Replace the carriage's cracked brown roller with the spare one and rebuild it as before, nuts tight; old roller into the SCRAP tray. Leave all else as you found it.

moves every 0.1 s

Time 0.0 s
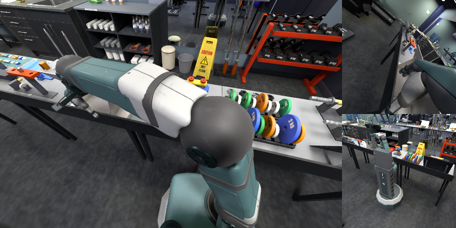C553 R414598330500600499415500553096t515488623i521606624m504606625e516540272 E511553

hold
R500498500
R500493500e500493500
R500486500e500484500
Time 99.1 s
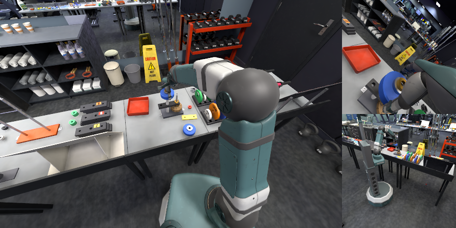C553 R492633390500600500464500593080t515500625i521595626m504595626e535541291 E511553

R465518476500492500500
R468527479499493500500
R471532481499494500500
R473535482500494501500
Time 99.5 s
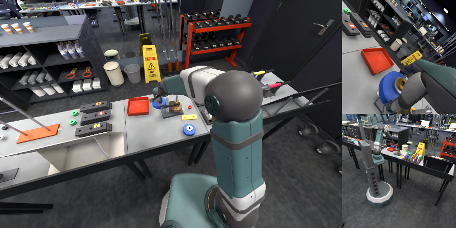C553 R480645382501600500455501589080t515500625i521595626m504595626e529543292 E511553

R474535482500494501500
R475535482500494500500
R475535483500494500500
R475535483500495501500
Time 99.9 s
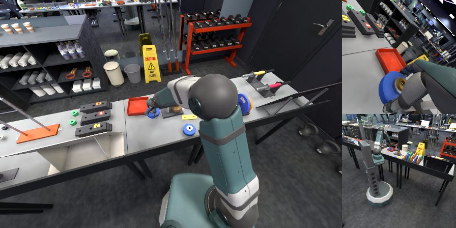C553 R469661374501600500447500585080t515500625i521595626m504595626e522548296 E511553

R475534483500495501500
R476533483500494500500
R479532485500495500500
R485527490500497500500
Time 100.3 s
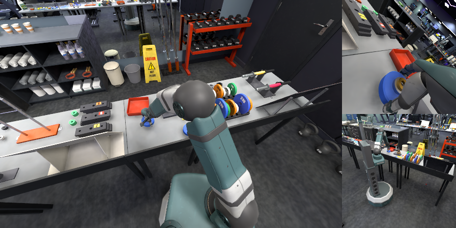C553 R460676368500600500441500581080t515500625i521595626m504595626e514555300 E511553

R492521494
R497515497
R500512498500500500500t500518501i500488501m500493500
R500506500t500506501i500496501m500498500
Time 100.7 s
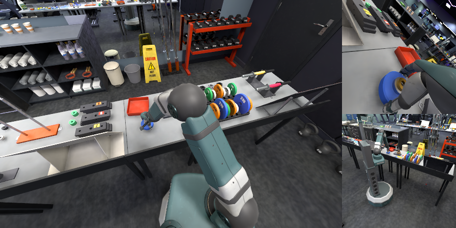C553 R459683367500600500441501581081t515500625i522595626m504595626e511559303 E511553

Rt500499500i500501500m500501500
Rt500497500i500503500m500503500
Rt500496500i500505500m500505500
Rt500493499i500507499m500508500
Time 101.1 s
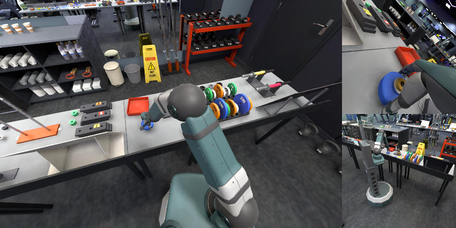C553 R458682367500600500441500581091t515495625i522601626m504599626e510560304 E511553

Rt500494499
hold
hold
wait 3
R500490500
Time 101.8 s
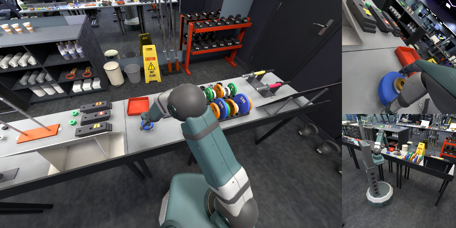C553 R459682367500600500441501581096t515490624i522604625m504604626e510560304 E511553

R501479500
R504466503500501500500
R510458508500502500500t500508501i499493501m500495500
R519457517500505500500t500514501i499486501m500489500
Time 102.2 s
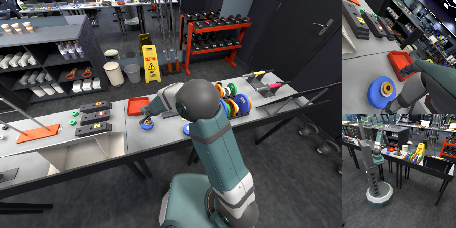C553 R461667370500600500443500582091t515495625i521599626m504601626e515553299 E511553

R528461523500507500500t500513500i500487500m500489500
R533464528500508500500t500510500i500490500m500489500
R534465529500508500500t500510500i500490500m500488500
R534464529500508500500t500513500i500489500m500488500
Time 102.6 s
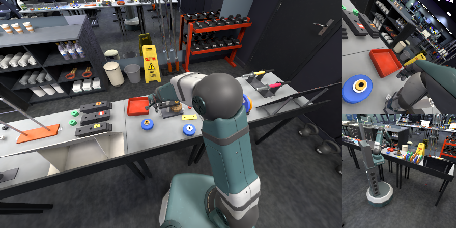C553 R474652381500600500453500588060t515510625i521583626m504586626e524547296 E511553

R534464529500508500500t500511500i500490500m500488500
R533467528500508500500t500510500i500495500m500488500
R532473526500507500500t500502500i500494500m500494500
R528484522500506500500t500503500m500496500
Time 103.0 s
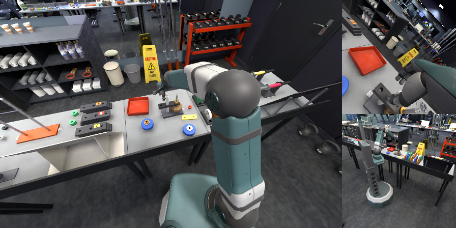C553 R488639392500600500463500593040t515519625i521574626m504574626e530544295 E511553

R522496518500504500500t500502499i500497499m500498499
R515513513500503500500t500507499i500495499m500496499
R509525508t500501500i500499500m500499500
R505530504
